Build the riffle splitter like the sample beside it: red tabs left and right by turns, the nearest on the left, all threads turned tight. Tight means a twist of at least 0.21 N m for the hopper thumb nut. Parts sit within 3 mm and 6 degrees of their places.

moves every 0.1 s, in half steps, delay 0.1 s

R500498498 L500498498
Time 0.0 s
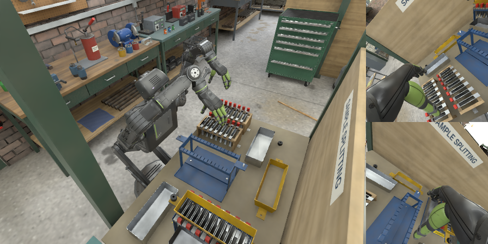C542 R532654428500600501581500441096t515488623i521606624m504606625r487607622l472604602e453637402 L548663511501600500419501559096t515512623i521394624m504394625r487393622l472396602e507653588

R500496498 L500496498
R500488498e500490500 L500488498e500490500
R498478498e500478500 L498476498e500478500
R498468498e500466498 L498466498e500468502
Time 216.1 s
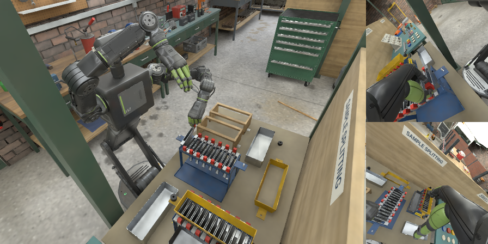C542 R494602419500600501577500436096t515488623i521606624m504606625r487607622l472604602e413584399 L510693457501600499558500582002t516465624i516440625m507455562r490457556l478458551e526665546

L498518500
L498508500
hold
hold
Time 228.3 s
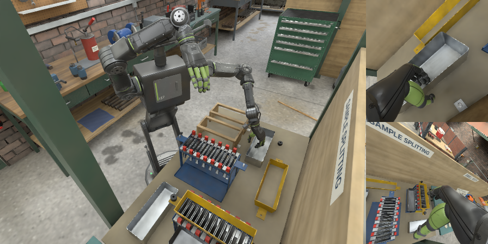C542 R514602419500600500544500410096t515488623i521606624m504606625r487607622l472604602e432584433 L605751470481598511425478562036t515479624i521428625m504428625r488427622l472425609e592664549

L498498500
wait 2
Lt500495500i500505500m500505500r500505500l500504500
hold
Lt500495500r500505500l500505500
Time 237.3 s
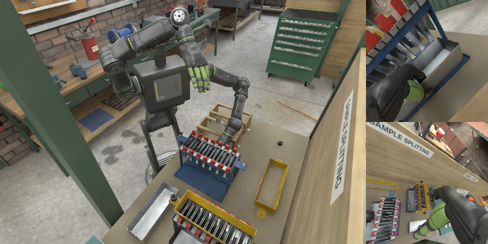C542 R514602419500600500544500410096t515488623i521606624m504606625r487607622l472604602e432584433 L546750450496600495573506568000t515461624i521446625m504449624r488453621l473450609e589681535

Lt499489497i500508497m500501500r500501500
Lt499496499i500503499m499500500r500501500
Lt500501500i500499500m500499500r500499500l500499500
Lt500503500i499497500m500496500r500496500l500496500
Lt500505500i500495500m501494500r500495500l500494500
Lt499512500i500487500m500486501r500480502l499483500
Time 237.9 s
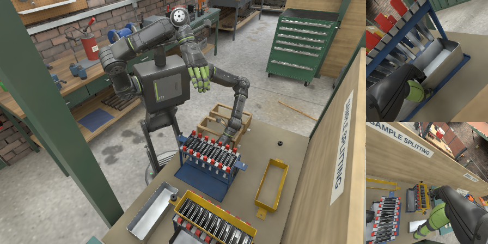C542 R514602419500600500544500410096t515488623i521606624m504606625r487607622l472604602e432584433 L546750450496600495573506568003t516464624i520445625m504447624r488451621l473448609e589681535

Lt499512500r500483501
Lt500507500i500492500m500491501r500487500
Lm500496500r500495499l501494500
Lt500499500
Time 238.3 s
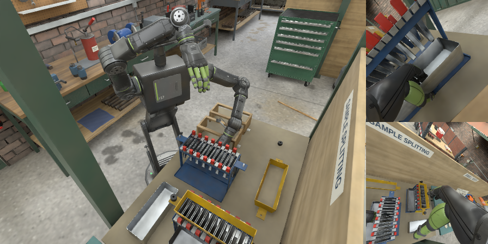C542 R513602419500600500544500410096t515488623i521606624m504606625r487607622l472604602e432584433 L546750450496600495573506568026t515475624i521433625m504434625r488434622l472432609e589681535

Lt500499500
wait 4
L498500502
hold
hold
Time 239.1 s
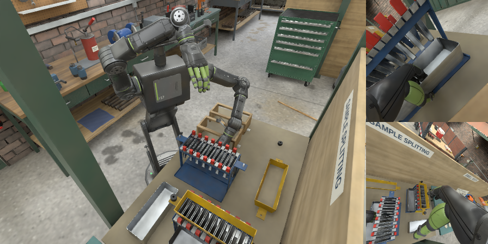C542 R514602419500600500544500410096t515488623i521606624m504606625r487607622l472604602e432584433 L546750450496600495573506568026t515474624i521433625m504433625r487432621l473430609e589681535

hold
L498472500
L498444502
L501420506
L504406509502496500500
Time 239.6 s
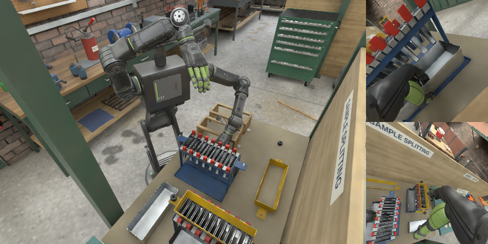C542 R514602419500600500544500410096t515488623i521606624m504606625r487607622l472604602e432584433 L546745450497600495573506568026t515474624i521433625m504433625r487432621l473430609e590678536

L515396513502486500500
L521392516502476500500
L524390508502462500500
L522390496504452499500
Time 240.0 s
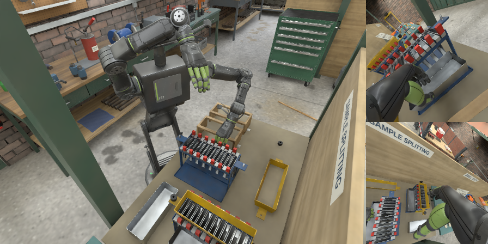C542 R514602419500600500544500410096t515488623i521606624m504606625r487607622l472604602e432584433 L549723453498600495566505575026t515474624i521433625m504433625r487432621l473430609e593667542

L521392490504448499500
L520392488504448499500
L522392490504448501500
L521396490504448499500e509478472
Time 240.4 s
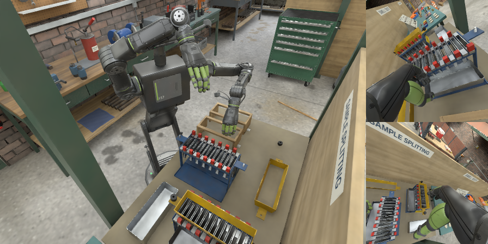C542 R513602419500600500544500410096t515488623i521606624m504606625r487607622l472604602e432584433 L555699452500600497533503594026t515474624i521433625m504433625r487432621l473430609e594659544

L517406493504454499500
L513420493502462500500
L509442494502472500500
L506460497502480500500
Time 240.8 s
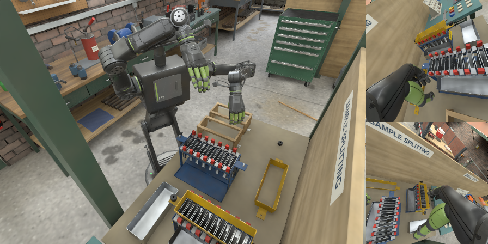C542 R514602419500600500544500410096t515488623i521606624m504606625r487607622l472604602e432584433 L559679450500600499499501600026t515474624i521433625m504433625r487432621l473430609e596655537

L504476499502488500500
L500486500500494500500
L498492500
hold
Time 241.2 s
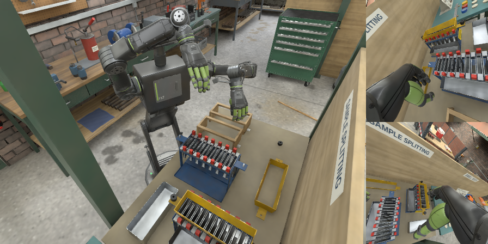C542 R514602419500600500544500410096t515488623i521606624m504606625r487607622l472604602e432584433 L561673450500600500488500599026t515474624i521433625m504433625r487432621l473430609e596654533

hold
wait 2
L496498501 B500500499
B500500490
B500500473
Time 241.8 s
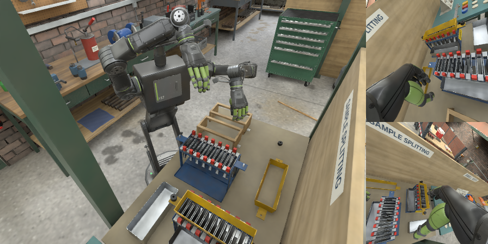C542 R513602418500600500544500410096t515488623i521606624m504606625r487607622l472604602e432584433 L561673449500600499488501599026t515474624i521433625m504433625r487432621l473430609e596654533

B499500456
B499500445
B499500441
B500500446
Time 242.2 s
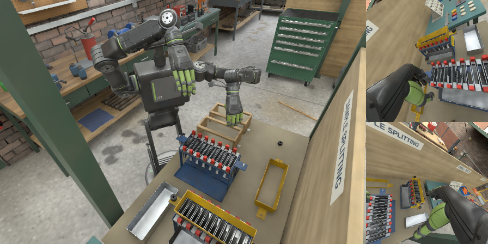C542 R499602413500600500531500405096t515488623i521606624m504606625r487607622l472604602e422584437 L551673437500600499502501600026t515474624i521433625m504433625r487432621l473430609e598654517

B500500457
B500500474
hold
hold
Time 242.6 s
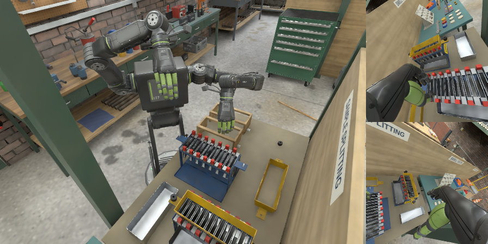C542 R488602409501600500520500402096t515488623i521606624m504606625r487607622l472604602e412584444 L541673427500600499514501599026t515474624i521433625m504433625r487432621l473430609e597654500

hold
hold
hold
hold
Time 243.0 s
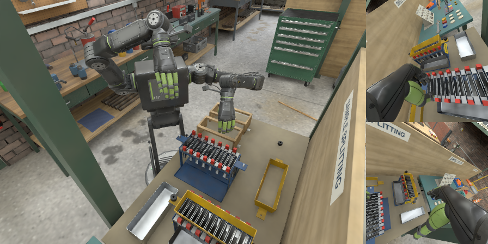C542 R488602410501600500521500402096t515488623i521606624m504606625r487607622l472604602e412584444 L542673428500600499513501599026t515474624i521433625m504433625r487432621l473430609e597654500

R498500502
R505502505503498495500
R512506508506498491500
R518510511511498484500e497504494
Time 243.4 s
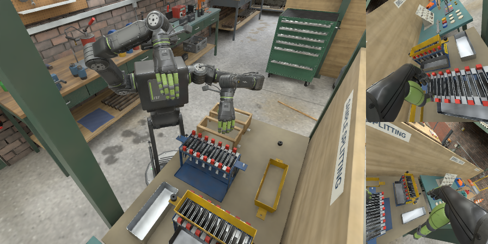C542 R489602410503600502521501402096t515488623i521606624m504606625r487607622l472604602e412584443 L542673428500600499513501599026t515474624i521433625m504433625r487432621l473430609e597654500

R527514515516496479500e495506493
R534514518521496472500e494510489
R541514523528498466500e491512485
R546510530533500461500e490514481
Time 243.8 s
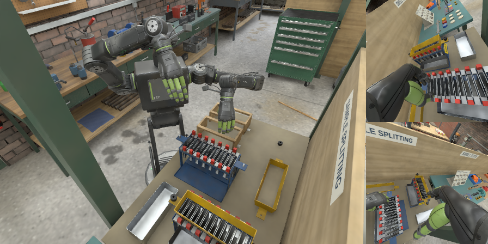C542 R497605414520597516525511404096t515488623i521606624m504606625r487607622l472604602e411586442 L542673428500600499513501599026t515474624i521433625m504433625r487432621l473430609e597654500

R551506535541502458500e490518479
R552498539548504454500e488522478
R552486539555508449500e483524477
R547474536563512447500e481526477
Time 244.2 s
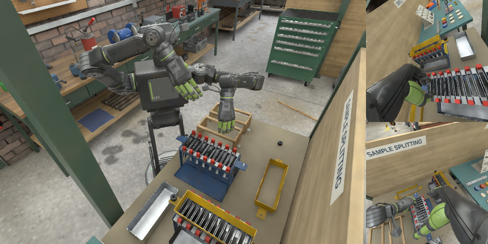C542 R511605422550574544530533410096t515488623i521606624m504606625r487607622l472604602e409589437 L542673428500600499513501599026t515474624i521433625m504433625r487432621l473430609e597654500

R542462529571516446500e481528477
R536450518579520446500e481530475
R529438501588524447500e481532475
R519434480596526447500e479534475
